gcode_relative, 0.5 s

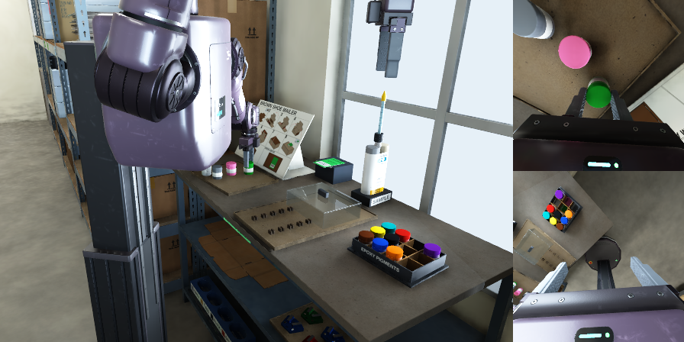R 443 28 541, 0 0 -100, 0 -100 0, 110. L 41 809 59, 0 0 -100, 20 98 0, 41. Base. Camera 325 -746 608, -15 93 -35, 99 16 1

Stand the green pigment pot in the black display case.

T2 G91 G1 X9.4 Y-13.5 Z44.6 A0.0 B0.1 C-4.4 S30.8
